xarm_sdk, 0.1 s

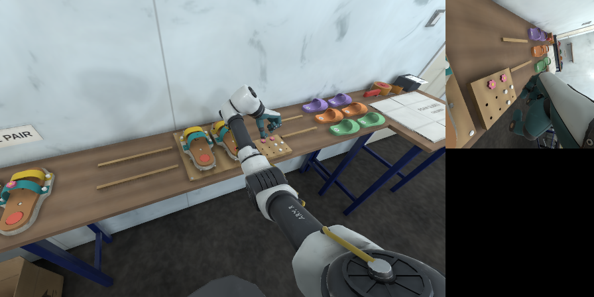R 512 -522 85, -47 -16 -87, 34 -94 -1, 13, tips 18 27 106, 18 67 108, 6 44 74, -10 40 66, -21 39 60. Base. Head -30 40. Camera 113 -46 583, 60 -38 -71, -49 -87 5
arm.set_servo_cartesian([511.9, -522.0, 85.3, -179.0, 30.0, 20.1])
arm.set_gripper_position(119)
arm.move_thumb(17.5, 26.8, 106.1)
arm.move_index(17.7, 66.8, 107.6)
arm.move_middle(6.3, 43.8, 74.4)
arm.move_ring(-9.6, 40.1, 65.9)
arm.move_little(-21.4, 38.8, 59.7)
base.move(0.0, 0.0, 0.0)
head.move(-29.7, 40.0)

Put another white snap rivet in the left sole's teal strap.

arm.set_servo_cartesian([485.0, -560.0, 73.5, -179.8, 32.8, 11.2])
arm.set_gripper_position(121)
arm.move_thumb(17.5, 26.7, 106.1)
arm.move_middle(6.3, 43.9, 74.5)
arm.move_ring(-9.6, 40.0, 65.6)
arm.move_little(-21.1, 38.9, 59.2)
head.move(-29.5, 40.1)
